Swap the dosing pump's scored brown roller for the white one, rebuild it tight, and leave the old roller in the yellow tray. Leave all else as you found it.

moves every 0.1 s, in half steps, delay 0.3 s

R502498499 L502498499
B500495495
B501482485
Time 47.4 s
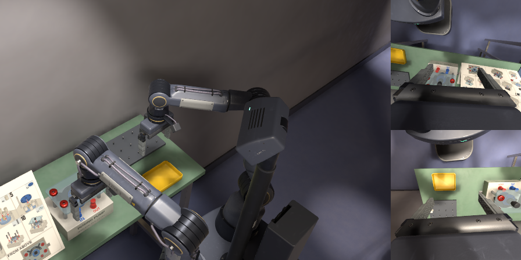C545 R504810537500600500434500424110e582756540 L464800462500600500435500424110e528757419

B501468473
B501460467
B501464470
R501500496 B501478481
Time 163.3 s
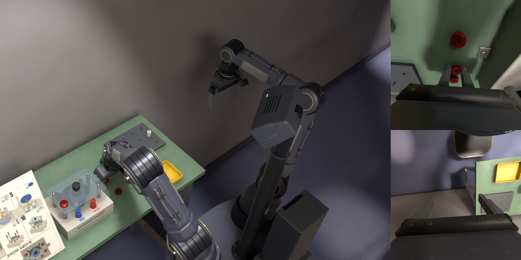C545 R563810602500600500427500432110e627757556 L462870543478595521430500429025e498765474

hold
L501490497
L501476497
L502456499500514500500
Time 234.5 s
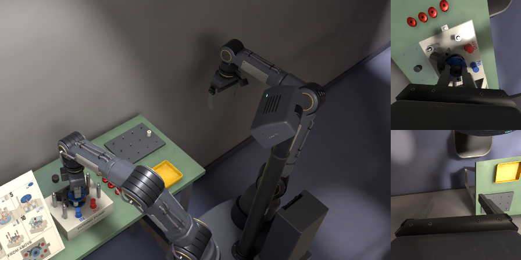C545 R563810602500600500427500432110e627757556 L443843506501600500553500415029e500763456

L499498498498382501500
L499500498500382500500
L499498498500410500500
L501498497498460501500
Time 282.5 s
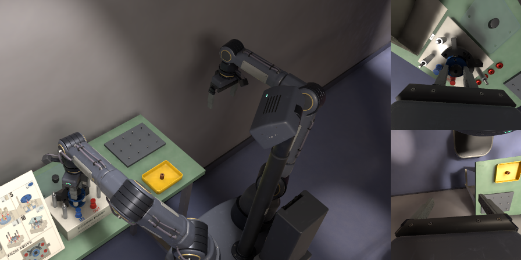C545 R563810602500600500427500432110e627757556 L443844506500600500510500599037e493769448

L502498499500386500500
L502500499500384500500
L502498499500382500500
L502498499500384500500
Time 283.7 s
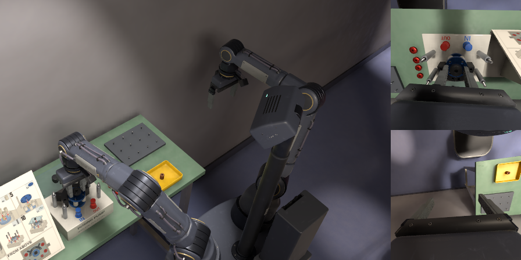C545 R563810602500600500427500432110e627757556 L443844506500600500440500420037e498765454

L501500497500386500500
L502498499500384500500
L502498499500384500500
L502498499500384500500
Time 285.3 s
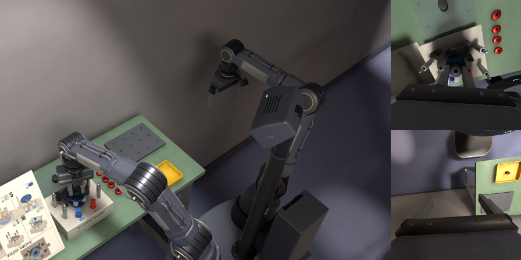C545 R563810602500600500427500432110e627757556 L443843506500600500593500538029e501763458

L502498499500612500500
L502498499500616500500e490506489
L502498499500614500500
L502498499500614500500
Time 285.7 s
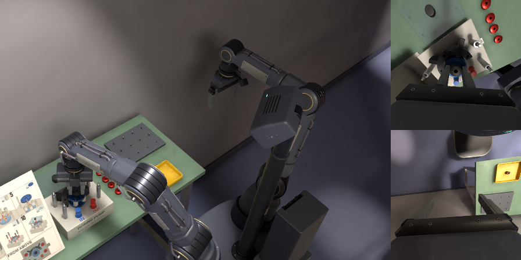C545 R563810602500600500427500432110e626757556 L443844506500600500600500492029e501763457

L502498499500618500500
L502498499500618500500
L502498499500616500500
L502498499500618500500
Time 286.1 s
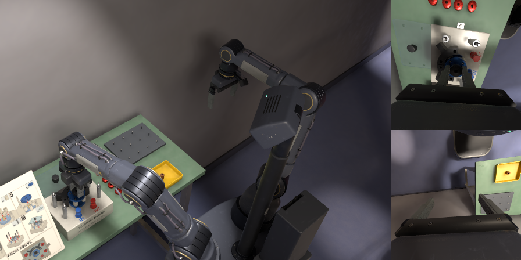C545 R563810602500600500427500432110e627757556 L443844506500600500558500418029e499764455

L502498499500618500500
L500498500500618500500
L500498500500614500500
L502498499500616500500e490508489
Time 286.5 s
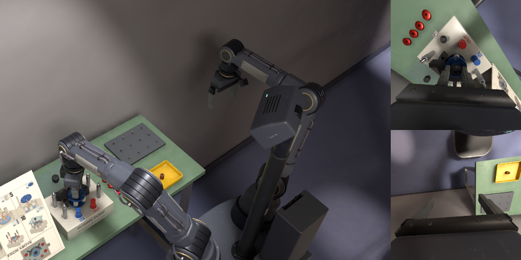C545 R563810602500600500427500432110e627757556 L443844506500600500473500404029e498765454

L502498499500616500500
L502498499500616500500
L502498499500618500500
L502498499502616499500
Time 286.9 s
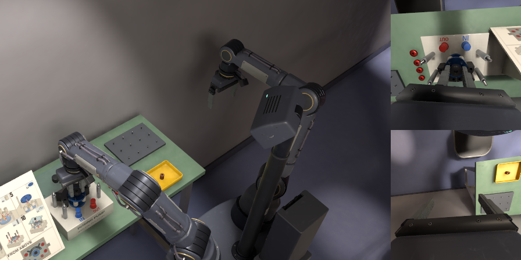C545 R563810602500600500427500432110e626757556 L443844506500600500409500458029e497766452

L502498499502616499500
L502498499500618500500
L502498499500618500500e488510489
L502498499500616500500
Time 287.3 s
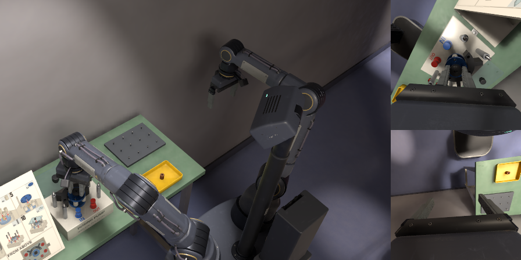C545 R563810602500600500427500432110e627757556 L443844506500600500410500543029e496767450

L502498499500616500500
L502498499500608500500
L502498499500568500500
L502498499500524500500
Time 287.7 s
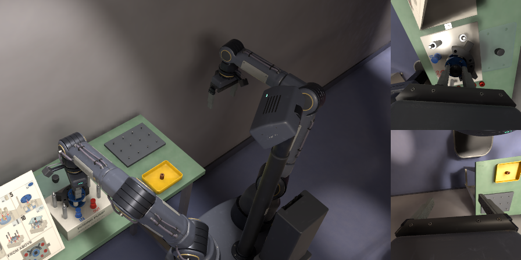C545 R563810602500600500427500432110e627757556 L443844506500600500476500597029e494769448

hold
hold
L502498499500500500510
L502498499500500500507
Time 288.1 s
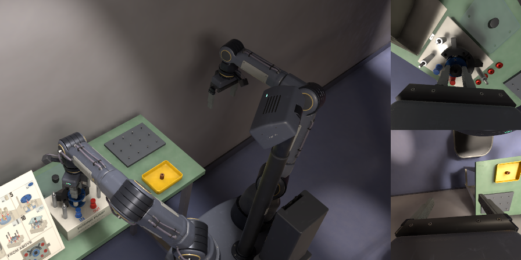C545 R563810602500600500427500432110e627757556 L443844506500600500517500599029e493769448

hold
hold
hold
hold
L502500499500492500500
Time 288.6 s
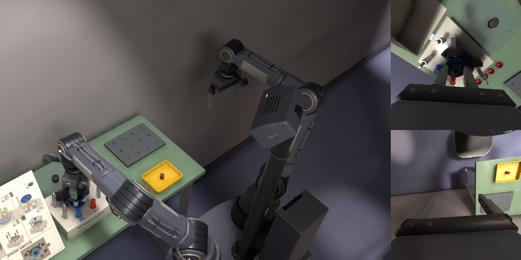C545 R563810602500600500427500432110e627757556 L443844506500600500517500599038e493769448

L502498499500452500500
L502498499500408500500
L502498499500388500500
L502498499500384500500
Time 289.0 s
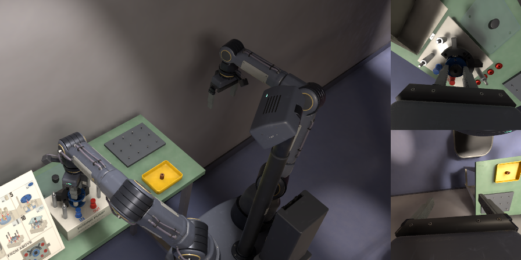C545 R563810602500600500427500432110e627757556 L443844506500600500501500600036e493769448

L501498497500384500500e504496505
L502498499500386500500
L502498499500386500500
L502498499500382500500
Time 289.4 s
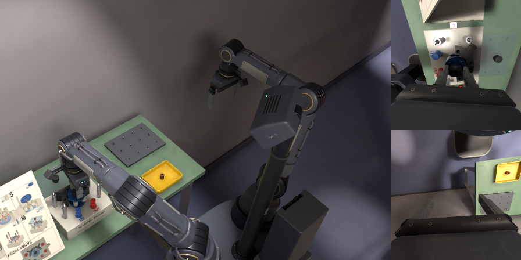C545 R563810602500600500427500432110e627757556 L443844506500600500424500565036e495767450

L502498499500382500500
L502498499500386500500
L501498497500386500500
L503500497499382498500
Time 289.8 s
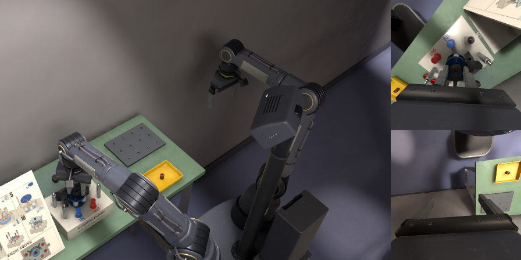C545 R563810602500600500427500432110e627757556 L443844506500600500401500484036e497766452

L502500499499384498500
L502498499500384500500
L502498499500382500500
L502498499500386500500e501500502
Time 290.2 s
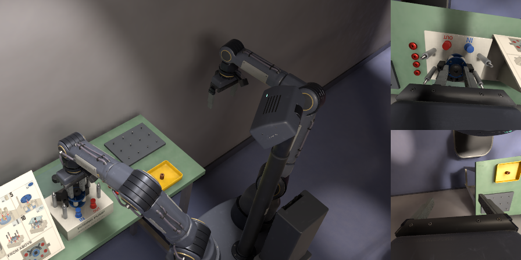C545 R563810602500600500427500432110e627757556 L443844506500600500448500414036e498765454

L502498499500382500500
L501498497500386500500
L502498499500386500500
L502500499500384500500
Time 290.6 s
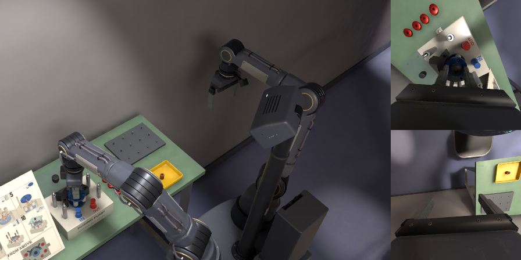C545 R563810602500600500427500432110e627757556 L443844506500600500534500406036e499764455

L502500499500384500500
L502498499500382500500
L502498499500382500500
L502498499500394500465
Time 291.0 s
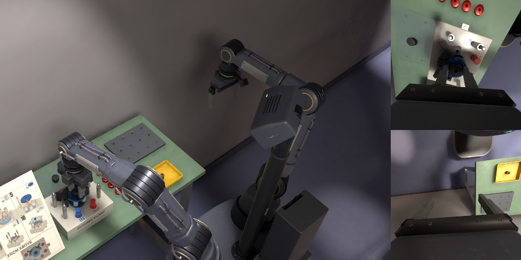C545 R563810602500600500427500432110e627757556 L443844506500600500594500465036e500763457

L501498497500432500500
L501498497500478500500
hold
hold
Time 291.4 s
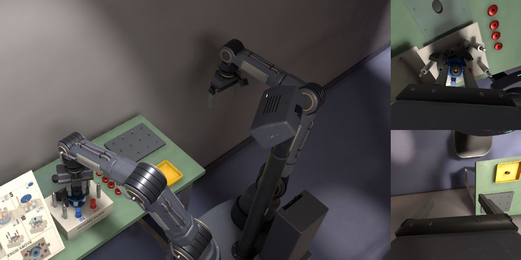C545 R563810602500600500427500432110e627757556 L443844506500600500593500536036e501763458

hold
L502498499500508500500
L502498499500548500500
L502498499500592500500
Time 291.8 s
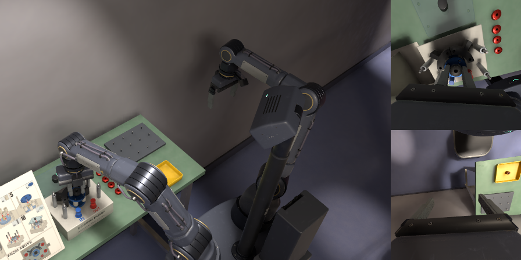C545 R563810602500600500427500432110e627757556 L443844506500600500593500538029e501763458

L502498499501614502500
L502498499501618502500e490506489
L502500499500614500500
L502500499500618500500
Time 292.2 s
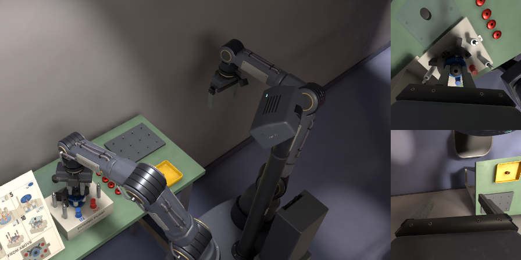C545 R563810602500600500427500432110e627757556 L443844506500600500598500481029e501763457

L502500499501616502500
L502500499500616500500
L502498499500618500500
L502498499502618499500
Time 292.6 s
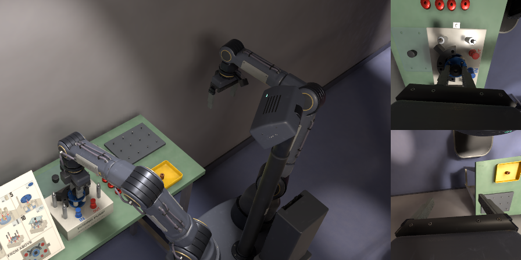C545 R563810602500600500427500432110e627757556 L443844506500600500549500413029e499764455

L502498499502616499500
L502498499502618499500
L502498499502618499500
L502498499502614499500e490508489
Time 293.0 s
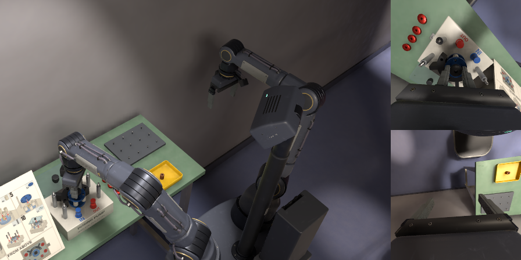C545 R563810602500600500427500432110e627757556 L443844506500600499464499407029e498765454

L502498499502614499500
L502500499502614499500
L502500499502618499500
L502500499502618499500
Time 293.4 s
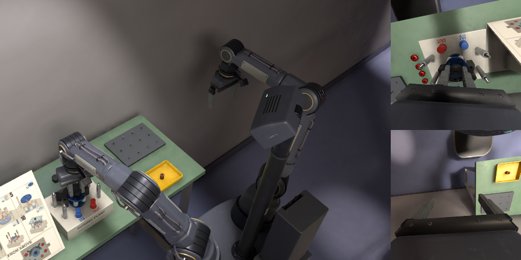C545 R563810602500600500427500432110e627757556 L443844506500600499409500458029e497766453

L502500499500618500500
L502500499500616500500
L502500499500614500500e486510490
L502500499500618500500
